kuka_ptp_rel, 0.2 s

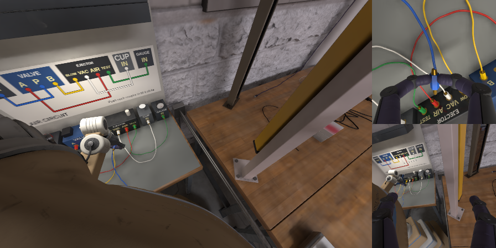R joints 80 117 -38 143 -26 47 -136, 240 -255 544, 45 78 -44, 76 -59 -27, 126, tips 0 -74 146, 0 74 147. L joints -19 7 31 125 20 -104 -111, 188 508 90, 5 23 -97, -42 89 19, 8, tips 0 13 130, 0 -12 131. Torso joints 647. Base. Head 27 51. Camera 79 34 671, 56 29 -78, 45 -89 0

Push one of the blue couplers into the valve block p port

L: PTP_REL {A1 1.09, A2 -0.67, A3 7.39, A4 -4.37, A5 2.43, A6 1.89, A7 -3.25}
L: GRIP(0.0)
L: SET_thumb({thumb_x 0.0, thumb_y -1.1, thumb_z -0.9})
L: SET_index({index_x 0.0, index_y 2.4, index_z -1.5})
